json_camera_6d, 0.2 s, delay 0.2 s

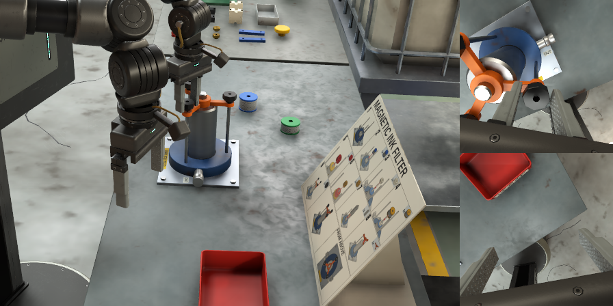R -152 48 1164, -5 85 53, -39 47 -79, 110. L -99 -116 1589, -6 85 53, -65 37 -66, 39. Base. Camera 947, 5 -85 -53
{"right": {"position": [-0.152, 0.048, 1.164], "rotation": [0.921, 0.246, -0.303, -0.387, 0.471, -0.793], "gripper": 0.110}, "left": {"position": [-0.099, -0.116, 1.589], "rotation": [0.758, 0.382, -0.528, -0.650, 0.370, -0.664], "gripper": 0.039}, "base": [0.000, 0.000, 0.000]}

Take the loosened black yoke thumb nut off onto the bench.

{"right": {"position": [-0.152, 0.048, 1.164], "rotation": [0.921, 0.246, -0.303, -0.387, 0.471, -0.793], "gripper": 0.110}, "left": {"position": [-0.099, -0.117, 1.590], "rotation": [-0.010, 0.529, -0.849, -0.998, -0.052, -0.021], "gripper": 0.039}, "base": [0.000, 0.000, 0.000]}
